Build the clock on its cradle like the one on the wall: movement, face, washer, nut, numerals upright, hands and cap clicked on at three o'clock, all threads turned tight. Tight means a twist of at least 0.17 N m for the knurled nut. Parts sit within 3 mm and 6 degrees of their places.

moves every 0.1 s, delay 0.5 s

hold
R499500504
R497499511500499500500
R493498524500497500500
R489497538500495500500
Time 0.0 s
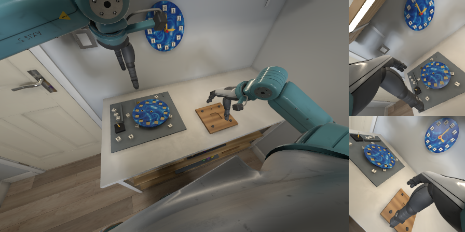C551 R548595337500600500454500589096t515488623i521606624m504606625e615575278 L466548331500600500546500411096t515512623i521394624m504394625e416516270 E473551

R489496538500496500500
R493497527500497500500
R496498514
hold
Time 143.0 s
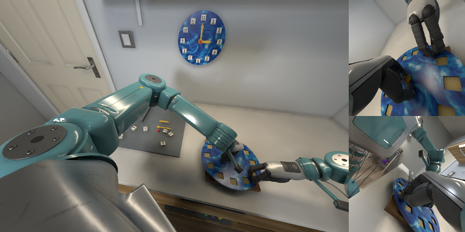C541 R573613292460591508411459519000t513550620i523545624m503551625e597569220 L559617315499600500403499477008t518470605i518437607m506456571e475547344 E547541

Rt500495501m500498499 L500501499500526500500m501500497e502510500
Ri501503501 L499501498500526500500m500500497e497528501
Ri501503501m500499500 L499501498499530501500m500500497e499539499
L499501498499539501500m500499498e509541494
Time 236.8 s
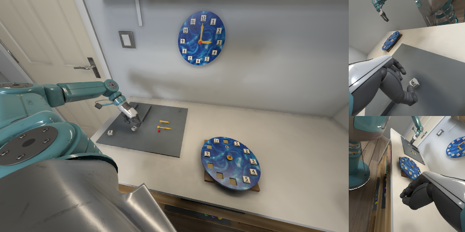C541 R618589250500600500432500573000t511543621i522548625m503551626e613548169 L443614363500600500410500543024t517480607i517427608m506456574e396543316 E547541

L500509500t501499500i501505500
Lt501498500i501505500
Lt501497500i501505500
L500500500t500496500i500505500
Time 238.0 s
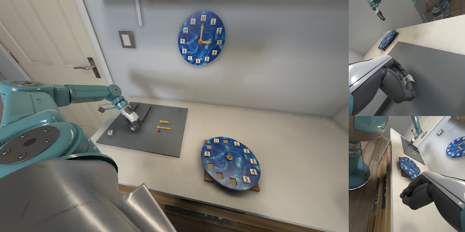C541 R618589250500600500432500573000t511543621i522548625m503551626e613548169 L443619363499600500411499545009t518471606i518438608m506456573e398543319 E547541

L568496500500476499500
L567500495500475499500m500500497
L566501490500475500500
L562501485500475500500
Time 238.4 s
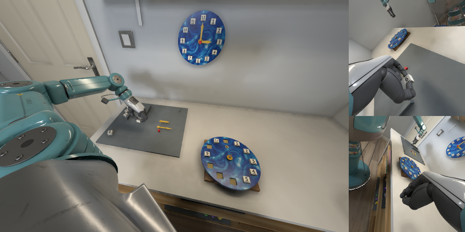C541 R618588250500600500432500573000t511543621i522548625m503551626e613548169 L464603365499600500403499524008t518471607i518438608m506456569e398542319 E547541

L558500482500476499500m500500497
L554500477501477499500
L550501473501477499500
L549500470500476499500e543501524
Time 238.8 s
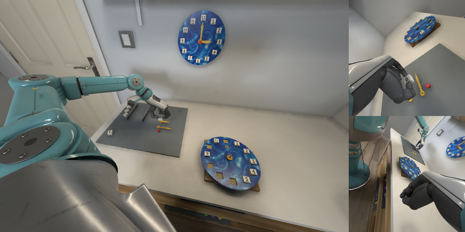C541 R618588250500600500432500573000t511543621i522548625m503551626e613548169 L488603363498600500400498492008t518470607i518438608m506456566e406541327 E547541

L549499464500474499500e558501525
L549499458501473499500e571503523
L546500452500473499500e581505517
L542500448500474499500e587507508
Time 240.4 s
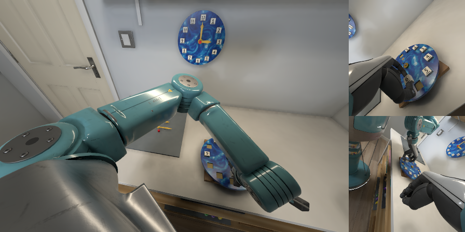C541 R618588250500600500432500573000t511543621i522548625m503551626e612548169 L553610292500600500481500402008t518470607i518438608m506456563e509543325 E547541

hold
L500504499499501501500
L500507499499501502500
L500509500
L500509500
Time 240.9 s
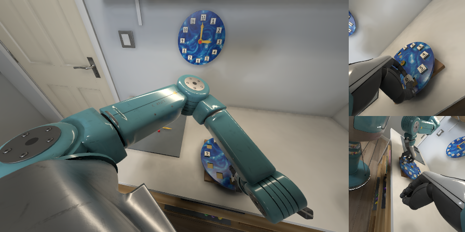C541 R618588250500600500432500573000t511543621i522548625m503551626e613548169 L554611292500600500482500402008t518470607i518438608m506456563e510543324 E547541

L500507500
L500505500
L500503500
hold
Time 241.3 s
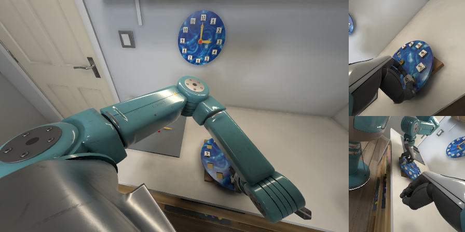C541 R618588250500600500432500573000t511543621i522548625m503551626e613548169 L554613291498600499481499402008t518470607i518438608m506456563e511545324 E547541

hold
hold
hold
Lt500497499i501505498
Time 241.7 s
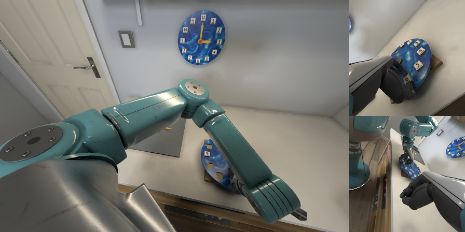C541 R618588250500600500432500573000t511543621i522548625m503551626e613548169 L554616291498600499481499402008t518470607i518438608m506456563e511546323 E547541

L500500500500501501500t500501500i500501500
Li500499500
Lt500502500i500498500
Lt500502500i500497500
L500498500t500503500i500497500
L499489501t499508499i499491499m500501504
L497479506500501500500m500500506
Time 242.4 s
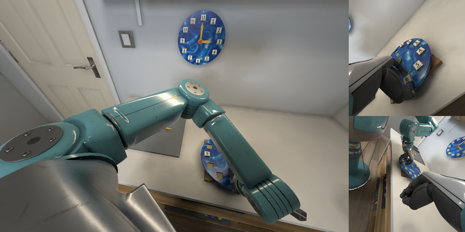C541 R618588250500600500432500573000t511543621i522548625m503551626e613548169 L554616291497600499480499402010t518472607i518437609m506456563e511546323 E547541

L490472519500504499500m500500506e481475519
L482471533500507499500m500500506e467461527
L472481546500510500500m500500505e450465534
L466492553500513500500t500499500m500500504e435479536
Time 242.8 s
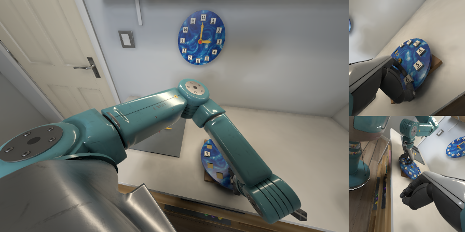C541 R618588250500600500432500573000t511543621i522548625m503551626e612548169 L554614291497600499480499402015t518475607i518433609m506456564e510545324 E547541

L461498555499514501500m500500503e420496535
L457499553500514500500e411502527
L453500551500514500500e407503514
L451500548500514500500e402504502
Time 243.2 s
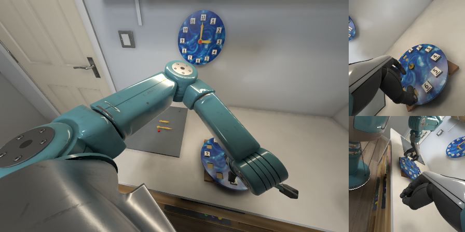C541 R618588250500600500432500573000t511543621i522548625m503551626e613548169 L544603308498600500468499405023t517480606i517427608m506457572e497532335 E547541

L448500545500514500500e401511488
L445501541500514500500
L442500537501515500500
L439500533501515500500
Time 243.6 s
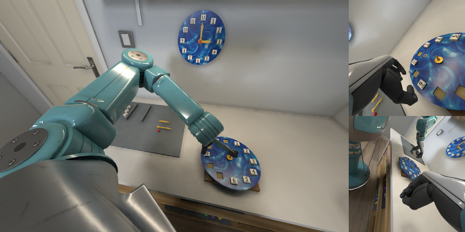C541 R618588250499600500432500573000t511543621i522548625m503551626e613548169 L528603327498600499451498413023t517480606i517427608m506457574e460531346 E547541

L436501528500515500500
L435501524500515500500
L433500519500515500500e457520441
L432500515500515500500e469516447
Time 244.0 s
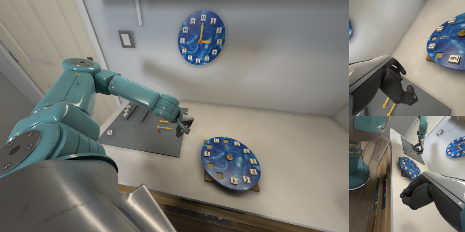C541 R618588250499600500432500573000t511543621i522548625m503551626e613548169 L505603345498600500433499425023t517479606i517427608m506457574e418538336 E547541

L432501511500514500500e478511454
L432501507500514501500e484507461
L432500502500514501500e489507467
L432500499500514500500e493509472
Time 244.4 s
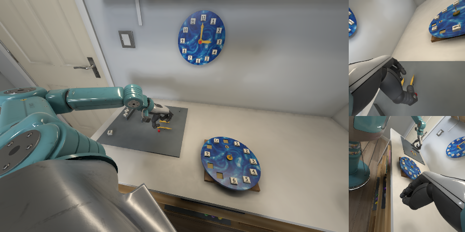C541 R618588250499600500432500573000t511543621i522548625m503551626e613548169 L474603356500600500417500444023t517479606i517427608m506457574e393549311 E547541

L432503496500514500500e496509478
L434507493500513501500e498507485
L441517492500512501500
L452525492500510501500
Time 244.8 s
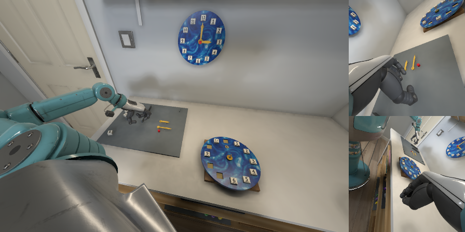C541 R618588250500600500432500573000t511543621i522548625m503551626e613548169 L448603359500600500409500459023t517479606i517427608m506457574e385553293 E547541

L471523495
L487515497500503501500
L496507499
hold
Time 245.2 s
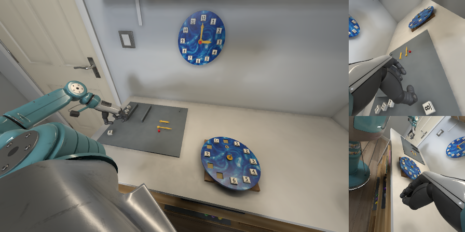C541 R618588250500600500432500573000t511543621i522548625m503551626e613548169 L420606357501600500403501476023t517479606i517427608m506457574e384557285 E547541

hold
hold
hold
L500506501t500495500i500505500
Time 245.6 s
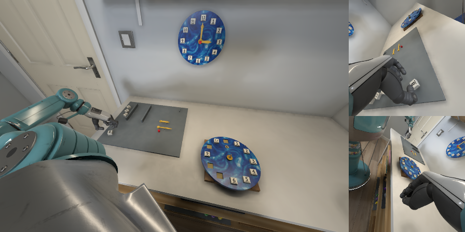C541 R618588250500600500432500573000t511543621i522548625m503551626e613548169 L412613355501600500402501482023t517479606i517427608m506457574e385559284 E547541

L500511502499501501500
L500514502499502501500i500505500
L500514502i501505500
L500512501i501505500
L500509500t501498500i501505500
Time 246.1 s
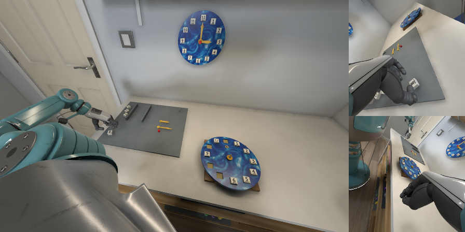C541 R618588250500600500432500573000t511543621i522548625m503551626e613548169 L412614355500600500402500482022t517479606i517427608m506457574e385559284 E547541

L500505500t501497500i501505500
Lt500496500i500505500
Lt500496500i500505500
L500499500t500500499i500502499
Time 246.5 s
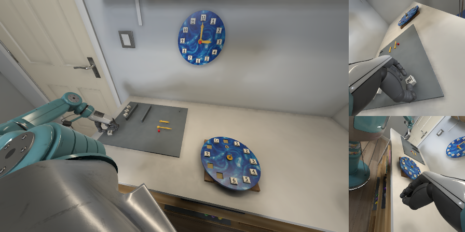C541 R618588250500600500432500573000t511543621i522548625m503551626e613548169 L412620356499600499401499484014t517474606i518434608m506457574e385560287 E547541

L500494500t501497498i501504497m500500497
L502486499t500494497i501506496
L510472496500501500500t500494498m500500497
L520461492500502500500t500493497i501508496m500500497
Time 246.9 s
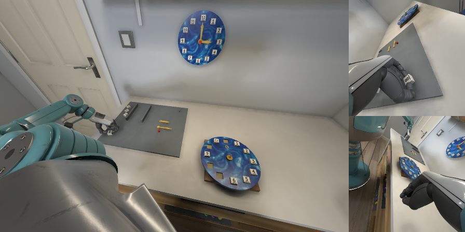C541 R618588250500600500432500573000t511543621i522548625m503551626e613548169 L412621356499600500401499484009t517472607i518438609m506457574e386561287 E547541

L537463485500503500500i502509496m500500497e496491491
L552473479500504500500t500494497m500500497e498497493
L560486477500505499500e499498498
L563496476500505499500m500500497e500497505
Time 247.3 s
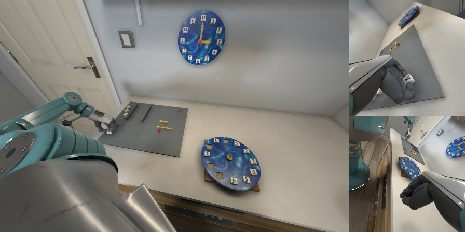C541 R618588250500600500432500573000t511543621i522548625m503551626e613548169 L415612355499600500401499485008t518471606i518438608m506457571e385558285 E547541

L565500475499505499500e501497513
L565501475499505499500e503497521
Re500501501 L565501475500505499500m500500497e507497529
L565500475500505499500e511494538
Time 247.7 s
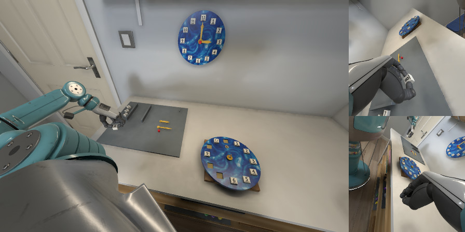C541 R618588250500600500432500573000t511543621i522548625m503551626e612548169 L434603347499600500400499490008t518470606i518438608m506457568e383555283 E547541

Re500496499 L565500476500505499500e516491548
L564501476500505499500m500499499e526488556
L565500476500505499500e534483562
L565500475500505499500e548478566
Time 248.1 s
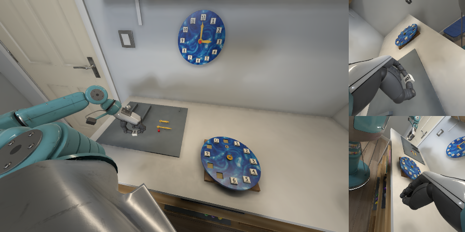C541 R618588250500600500432500573000t511543621i522548625m503551626e612548169 L461603336499600500400499497008t518470607i518438608m506457566e385553291 E547541

L565500476500506499500
L565501476500505499500
L565502476500505499500
L564503476500505499500
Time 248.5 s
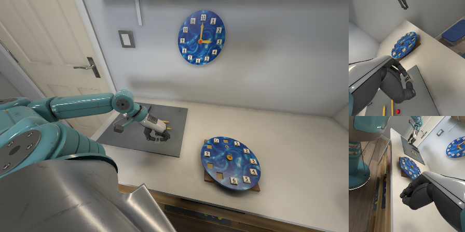C541 R618588250500600500432500573000t511543621i522548625m503551626e613547169 L492603324499600500400499506008t518470607i518438608m506456563e396548315 E547541

L557512478500505499500
L548520482500504499500e565501513
L531519489
L515514496
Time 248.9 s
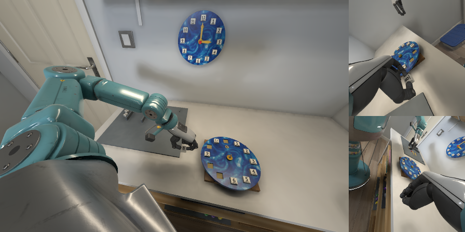C541 R618588250500600500432500573000t511543621i522548625m503551626e613547169 L516603315499600500401499513008t518470607i518438608m506456563e426537340 E547541

L505508500
hold
hold
hold
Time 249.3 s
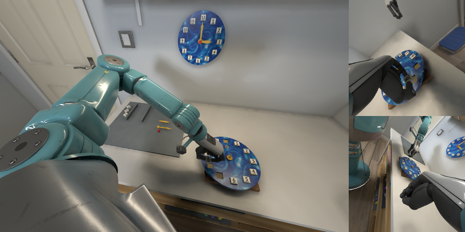C541 R618588250500600500432500573000t511543621i522548625m503551626e612547169 L535609307499600499402499518008t518470607i518438608m506456563e453535346 E547541

hold
hold
hold
L500500501
hold
